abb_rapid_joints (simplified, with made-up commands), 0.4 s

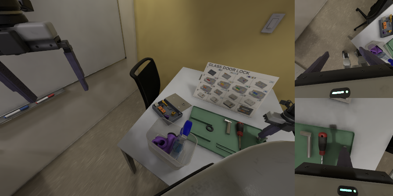R joints 75 105 -116 63 -66 57 2, 137 -757 42, 0 -1 -100, -80 -61 0, 0. L joints 128 25 -105 83 -57 97 -125, 465 121 407, 0 0 -100, 0 -100 0, 128. Torso joints 372. Base. Head -23 43. Camera 146 -32 596, 67 -29 -68, -39 -92 0
T_ROB_R: MoveAbsJ [75.4,104.9,-115.6,62.5,-65.5,57.3,2.2], v10, fine, tool0;
T_ROB_R: g_MoveTo 0.0;
T_ROB_L: MoveAbsJ [127.7,25.1,-104.7,82.7,-56.8,96.8,-124.8], v10, fine, tool0;
T_ROB_L: g_MoveTo 128.0;
Set_torso [371.9];
Set_base [0.0,0.0,0.0];
Set_head [-23.0,43.0];

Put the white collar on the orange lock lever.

T_ROB_R: MoveAbsJ [75.2,105.2,-115.0,62.6,-65.8,57.8,2.2], v10, fine, tool0;
T_ROB_R: g_MoveTo 28.0;
T_ROB_L: MoveAbsJ [127.7,25.1,-104.7,82.8,-56.8,96.8,-124.7], v10, fine, tool0;
